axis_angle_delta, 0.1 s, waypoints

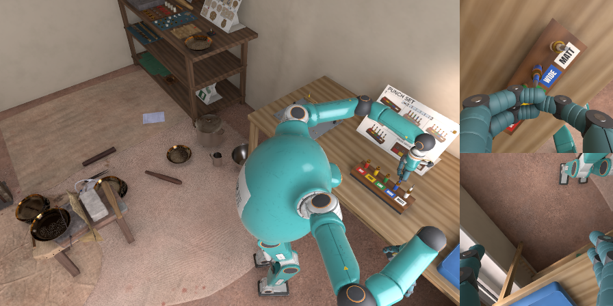R 277 -403 239, 0 0 -100, 0 100 0, 126, tips 0 -75 146, 12 74 147, -12 74 147. L 521 43 159, 2 4 -100, -42 -91 -5, 0, tips 0 7 131, 12 0 126, -12 -3 131. Base. Camera -325 -768 1306, 5 66 -75, 100 -8 0

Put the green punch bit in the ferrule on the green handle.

right position: -0.1 0.0 0.0
left position: 0.0 0.5 1.0; rotation: 0.99 -0.08 0.06 0.8; gripper: 0.0; thumb: 0.0 0.1 -0.1; index: 0.0 -0.7 0.4; middle: 0.0 -0.3 0.0
base: 0.0 0.1 0.0
